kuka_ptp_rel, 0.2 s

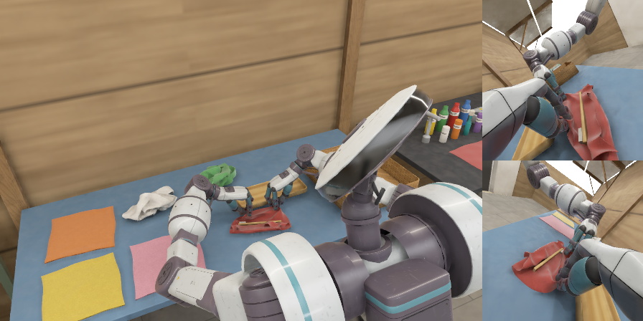R joints 73 34 -48 69 100 -74 -72, 791 -161 840, -1 20 -98, 4 98 20, 0, tips 20 50 154, 31 64 155, 6 62 154. L joints 72 18 -44 62 98 -72 -77, 802 -31 843, 0 -38 -93, 9 92 -38, 0, tips 20 -49 153, 35 -61 154, 3 -61 154. Torso joints 481. Base. Camera -342 420 1898, 78 -30 -55, -38 -92 -4

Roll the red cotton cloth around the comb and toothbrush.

R: GRIP(0.2)
